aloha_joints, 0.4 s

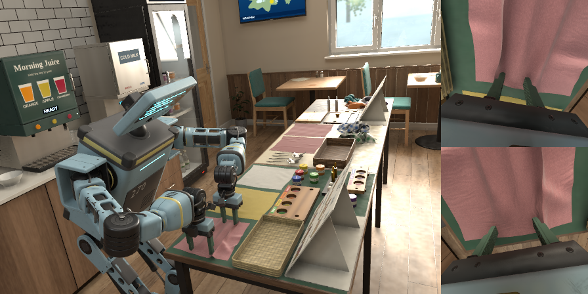R joints 112 36 -97 120 79 -84 -2, 409 -125 13, 0 0 -100, 100 -5 0, 74. L joints 113 26 -97 109 82 -83 -10, 441 74 13, -1 0 -100, -100 7 1, 39. Torso joints 371. Base. Camera 991 -1041 769, -42 85 -33, 91 40 -12
[1.981, 0.457, -1.692, 1.900, 1.435, -1.448, -0.179, 0.36, 1.960, 0.636, -1.690, 2.100, 1.384, -1.458, -0.040, 0.67, 0.371, 0.000, 0.000, 0.000]

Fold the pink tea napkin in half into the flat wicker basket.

[1.978, 0.453, -1.692, 1.882, 1.434, -1.445, -0.193, 0.36, 1.958, 0.637, -1.692, 2.097, 1.383, -1.455, -0.045, 0.68, 0.371, 0.000, 0.000, 0.000]
